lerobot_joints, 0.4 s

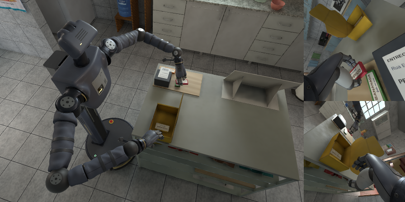R joints 75 71 -85 117 98 -30 -46, 504 -188 1034, 40 14 -90, 20 95 24, 39, tips 15 20 124, 21 74 125, 4 74 125, -13 75 121, -27 77 109. L joints 52 68 -60 87 108 -53 -77, 555 367 952, 29 6 -96, -26 97 -2, 41, tips 16 -18 125, 24 -75 125, 6 -73 126, -10 -42 56, -22 -42 51. Torso joints 759. Base. Camera 586 -565 2002, -15 54 -83, 96 28 1
{"right_j1.pos": 74.7, "right_j2.pos": 70.8, "right_j3.pos": -85.3, "right_j4.pos": 117.4, "right_j5.pos": 97.8, "right_j6.pos": -30.4, "right_j7.pos": -46.0, "right_grip.pos": 41, "right_thumb_x.pos": 14.9, "right_thumb_y.pos": 19.6, "right_thumb_z.pos": 124.2, "right_index_x.pos": 21.2, "right_index_y.pos": 73.8, "right_index_z.pos": 125.2, "right_middle_x.pos": 3.5, "right_middle_y.pos": 74.0, "right_middle_z.pos": 124.9, "right_ring_x.pos": -12.7, "right_ring_y.pos": 74.7, "right_ring_z.pos": 121.5, "right_little_x.pos": -27.3, "right_little_y.pos": 76.7, "right_little_z.pos": 109.3, "left_j1.pos": 51.6, "left_j2.pos": 68.2, "left_j3.pos": -59.7, "left_j4.pos": 86.8, "left_j5.pos": 107.9, "left_j6.pos": -53.2, "left_j7.pos": -77.2, "left_grip.pos": 43, "left_thumb_x.pos": 15.8, "left_thumb_y.pos": -17.8, "left_thumb_z.pos": 124.5, "left_index_x.pos": 23.6, "left_index_y.pos": -75.2, "left_index_z.pos": 124.5, "left_middle_x.pos": 6.0, "left_middle_y.pos": -72.6, "left_middle_z.pos": 125.8, "left_ring_x.pos": -10.3, "left_ring_y.pos": -42.1, "left_ring_z.pos": 56.1, "left_little_x.pos": -22.1, "left_little_y.pos": -42.1, "left_little_z.pos": 50.7, "t1.pos": 759.2, "forward.pos": 0.0, "left.pos": 0.0, "turn_left.pos": 0.0}

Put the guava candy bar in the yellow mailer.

{"right_j1.pos": 74.8, "right_j2.pos": 70.8, "right_j3.pos": -85.2, "right_j4.pos": 117.4, "right_j5.pos": 97.8, "right_j6.pos": -30.5, "right_j7.pos": -46.0, "right_grip.pos": 41, "right_thumb_x.pos": 14.9, "right_thumb_y.pos": 20.2, "right_thumb_z.pos": 124.3, "right_index_x.pos": 21.2, "right_index_y.pos": 73.7, "right_index_z.pos": 125.3, "right_middle_x.pos": 3.6, "right_middle_y.pos": 74.1, "right_middle_z.pos": 124.9, "right_ring_x.pos": -12.6, "right_ring_y.pos": 73.9, "right_ring_z.pos": 121.4, "right_little_x.pos": -27.3, "right_little_y.pos": 76.8, "right_little_z.pos": 109.3, "left_j1.pos": 54.5, "left_j2.pos": 67.0, "left_j3.pos": -63.6, "left_j4.pos": 103.0, "left_j5.pos": 97.7, "left_j6.pos": -48.9, "left_j7.pos": -60.8, "left_grip.pos": 27, "left_thumb_x.pos": 13.8, "left_thumb_y.pos": -27.8, "left_thumb_z.pos": 122.5, "left_index_x.pos": 23.6, "left_index_y.pos": -74.7, "left_index_z.pos": 124.4, "left_middle_x.pos": 5.6, "left_middle_y.pos": -62.8, "left_middle_z.pos": 122.8, "left_ring_x.pos": -10.5, "left_ring_y.pos": -42.2, "left_ring_z.pos": 56.0, "left_little_x.pos": -21.7, "left_little_y.pos": -42.1, "left_little_z.pos": 50.5, "t1.pos": 758.4, "forward.pos": 0.0, "left.pos": 0.0, "turn_left.pos": 0.0}
